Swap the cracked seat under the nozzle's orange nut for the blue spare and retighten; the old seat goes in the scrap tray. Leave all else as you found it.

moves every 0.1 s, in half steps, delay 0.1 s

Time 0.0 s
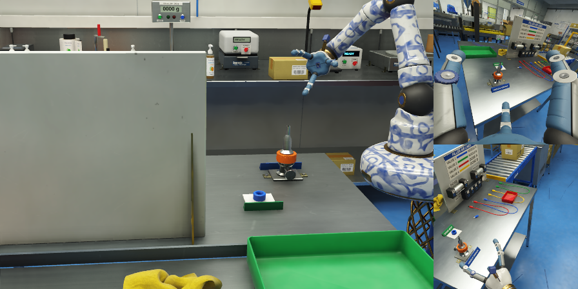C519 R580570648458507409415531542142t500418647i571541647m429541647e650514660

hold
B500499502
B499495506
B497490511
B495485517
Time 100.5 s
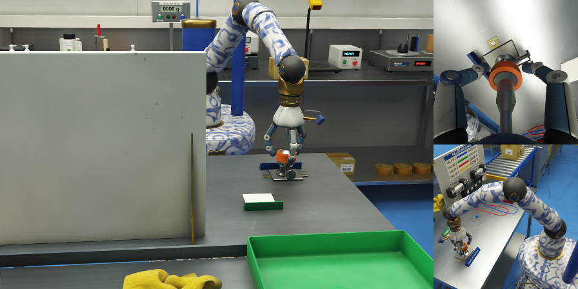C519 R554622584500600500435500424065t500459646i535520646m465521646e524523650

R500500500500396500500
R500500500500398500500
R500500500500396500500
R498498501500396500500
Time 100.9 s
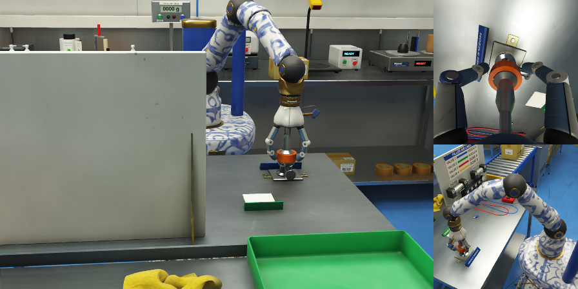C519 R554622584500600500508500400065t500459646i535520646m465521646e519522648

R498498501500396500500
R500500500501396502500
R500500500501398502500
R500500500502398499500
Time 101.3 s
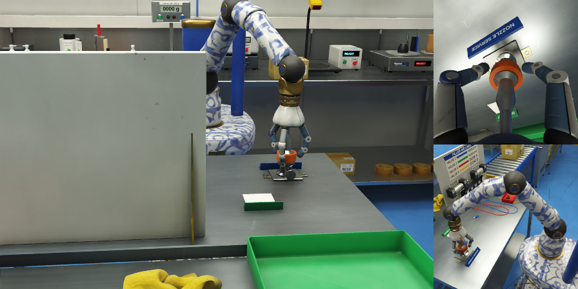C519 R554622584500600500577500436065t500459646i535520646m465521646e515522645

R500500500502396499500
R500500500500396500500
R500500500500396500500
R500498500500398500500
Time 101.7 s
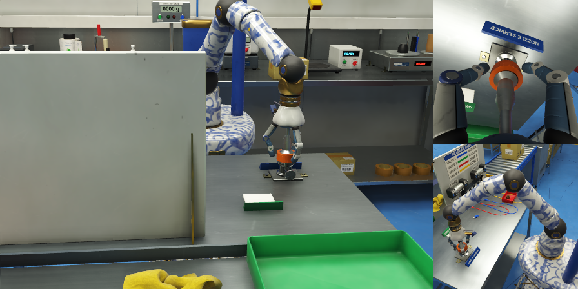C519 R554622584500600500600500509065t500459646i535520646m465521646e510523642

R500498500500396500500
R500500500500396500500
R500500500500396500500
R500500500500396500500
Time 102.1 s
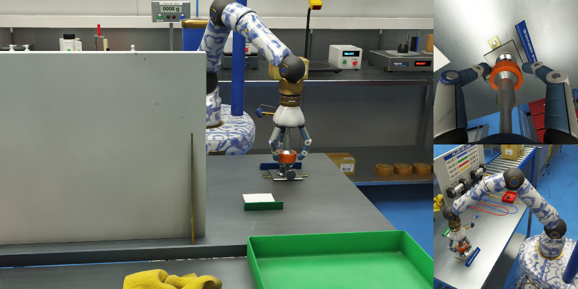C519 R554622583500600500563500577065t500459646i535520646m465521646e506524639

R500500500500398500500
R500498500500398500500
R500498500500396500500
R501500502500396500500
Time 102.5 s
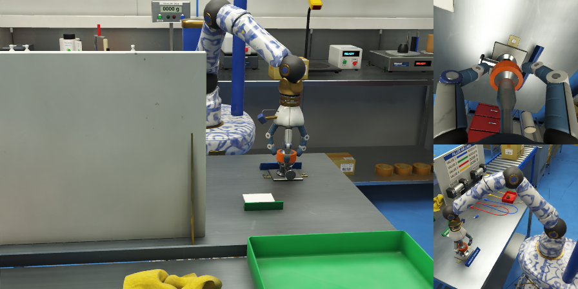C519 R554621583500600500490500600065t500459646i535520646m465521646e501526636

R500500500500398500500
R498500501500404500500
R498500501502440499500
hold
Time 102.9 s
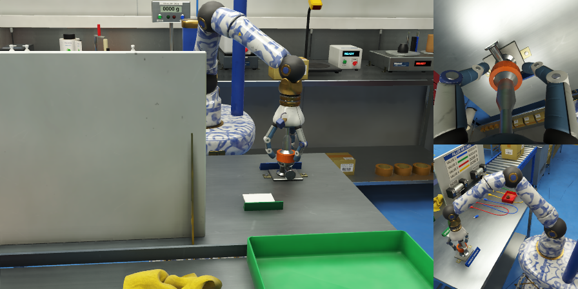C519 R554621584500600500432500574065t500459646i535520646m465521646e497528633

R500500500500498500500
R500500500
Rt500502500i498499500m502498500
Rt500508500i493496500m507496500
R500500500500502500500t500505500i496498500m504498500
